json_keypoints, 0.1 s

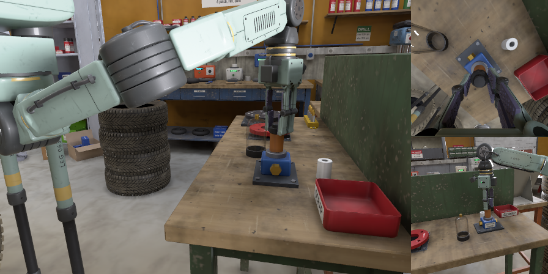R 681 310 1007, 0 0 -100, 90 -43 0, 34. Camera 826 -339 1157, -44 86 -27, 89 45 -2
{"arm": {"points": [681.0, 309.4, 1126.6, 656.4, 321.0, 1006.6, 705.3, 298.0, 1006.5]}}

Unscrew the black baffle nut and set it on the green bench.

{"arm": {"points": [681.0, 309.7, 1126.6, 656.6, 308.9, 1006.6, 705.0, 310.6, 1006.5]}}
